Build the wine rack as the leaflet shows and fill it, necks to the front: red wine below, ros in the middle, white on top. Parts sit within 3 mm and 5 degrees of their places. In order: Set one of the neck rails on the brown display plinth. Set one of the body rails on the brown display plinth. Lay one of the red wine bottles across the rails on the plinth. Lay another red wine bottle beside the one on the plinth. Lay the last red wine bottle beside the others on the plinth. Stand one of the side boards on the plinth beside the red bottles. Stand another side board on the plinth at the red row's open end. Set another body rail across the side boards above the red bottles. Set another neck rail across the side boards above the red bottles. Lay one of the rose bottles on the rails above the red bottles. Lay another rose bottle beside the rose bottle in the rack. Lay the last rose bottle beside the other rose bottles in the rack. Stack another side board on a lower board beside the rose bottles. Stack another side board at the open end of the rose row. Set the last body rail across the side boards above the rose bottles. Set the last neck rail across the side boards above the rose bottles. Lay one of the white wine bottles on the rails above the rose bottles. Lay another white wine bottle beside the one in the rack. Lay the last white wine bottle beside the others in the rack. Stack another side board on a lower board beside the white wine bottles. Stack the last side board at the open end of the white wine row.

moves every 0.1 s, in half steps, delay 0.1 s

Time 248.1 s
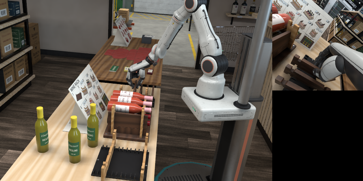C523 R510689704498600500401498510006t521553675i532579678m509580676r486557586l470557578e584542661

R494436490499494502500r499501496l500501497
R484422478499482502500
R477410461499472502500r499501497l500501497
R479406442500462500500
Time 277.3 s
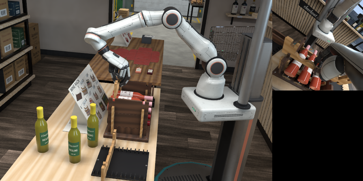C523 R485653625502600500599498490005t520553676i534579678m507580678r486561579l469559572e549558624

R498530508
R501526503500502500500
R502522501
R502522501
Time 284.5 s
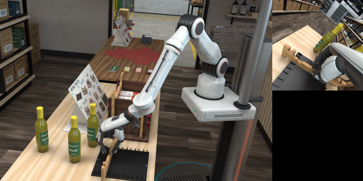C523 R482702533496600501401496510020t521545676i533587678m509587678r486557594l470555584e566559579

R502522501i500499500
R504522502t501505499i500497499m500498499r500500499l500500499
R501514503t500501501i500497500m500498501r500500501l500500501
R501506503t500503501i500495500m500496501
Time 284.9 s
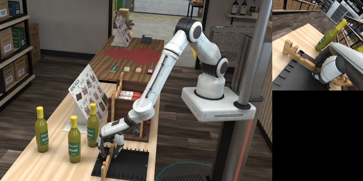C523 R482708533496600501401496510019t521546676i533586678m509587677r486557593l470555584e564563577

Rt500502501m500496501r500500501l500500501
Rt500505500i500495500m500494500
Rt500506500i500500499m500494500
Rt500501500i500501500m500494500
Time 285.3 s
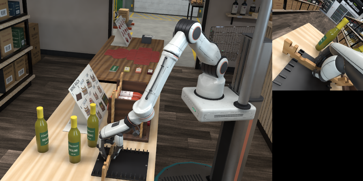C523 R482709533496600501401496511011t522550677i533581678m509582678r486557594l470555585e564563577

Rt501512496i499493498m499494497r500500498l501500498
Rt503527489i498485495m499487492r500500496l501500496
Rt505541481i496479492m498481488r500500496
Rm498480489r500500496l501501496
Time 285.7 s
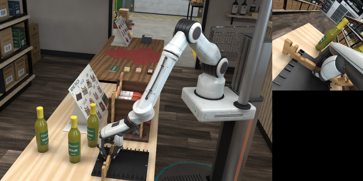C523 R482709533496600501401496510007t522552677i534580678m509580678r486557592l470555583e564563577

R502486501t504540482i495479492r500500496l501501496
R501468503r500500496
R503454504i496479491r500501496l500501497
R503446504r500501496l500501497
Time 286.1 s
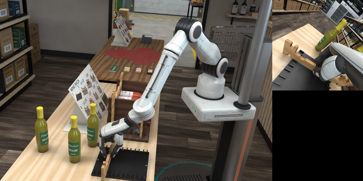C523 R482706533496600501401496510005t521553676i533579678m506580678r486557587l470556578e565561578

R501436503500502500500
R498426504500506500500r499501496l500501497
R500410509500516500500
R501390519501532503500
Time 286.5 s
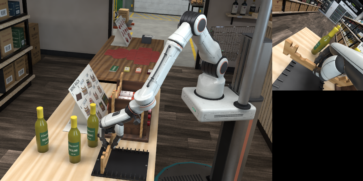C523 R482693533495600500401495513005t521553676i533579678m506579678r486558583l470558575e570554582

R509388527502544501500r500502498l500501498
R518400534501552498500
R526414541501554498500
R531422545502554496500r499502499
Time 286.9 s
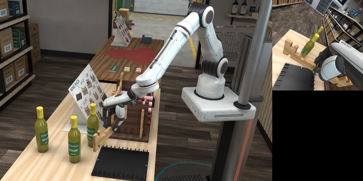C523 R483670539494600501410494542005t521553676i533579678m506579678r486560580l469559572e578546588

R533424553503556495500
R536424561500558496500
R536426570500558496500
R532428577501556498500
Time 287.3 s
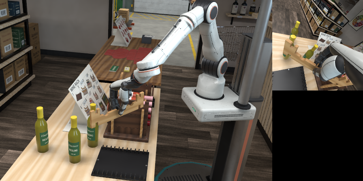C523 R490653550497600502435496576005t521553676i533579678m506579678r485561579l469559572e583541592

R530436581501556498500
R528444585501556498500
R527458582501556498500
R527470577501556498500
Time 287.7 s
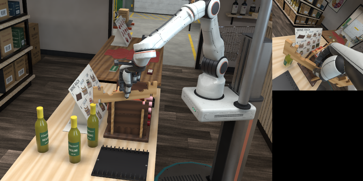C523 R497639567498600502472498596005t521553676i533579678m506579678r485561579l469559572e585538599

R529480574501556498500
R530488568501558498500
R530496563504558497500
R529502560504556497500
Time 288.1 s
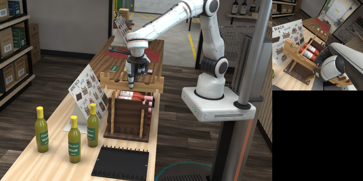C523 R503635582499600501514499599005t521553676i533579678m506579678r485561579l469559572e585536604

R529508558502556496500
R531508557502558496500t504539482i496478490
R530508556502556496500
R530510556502556496500
